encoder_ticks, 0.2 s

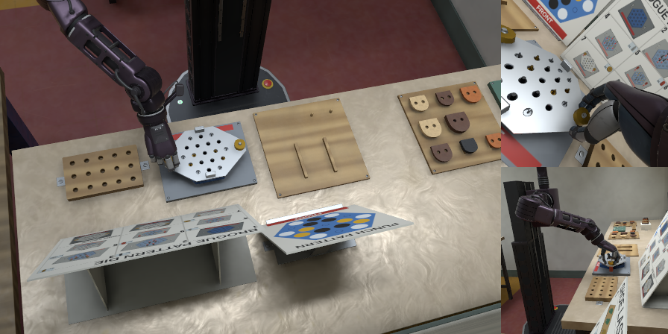R joints 92 79 -118 116 48 -40 52, 450 -315 860, -1 0 -100, 100 10 -1, 32, tips 14 18 104, 20 62 105, 6 62 105, -8 33 55, -18 32 50. Torso joints 645. Base. Camera 964 -363 1908, -38 20 -90, 29 95 9
3100,2948,708,3365,2593,1594,2644,32,14,18,104,20,62,105,6,62,105,-8,33,55,-18,32,50,645,0,0,2048

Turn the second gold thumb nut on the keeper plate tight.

3164,2953,643,3293,2888,1716,2195,33,13,17,104,20,62,105,6,62,105,-8,33,55,-18,32,50,645,0,0,2048
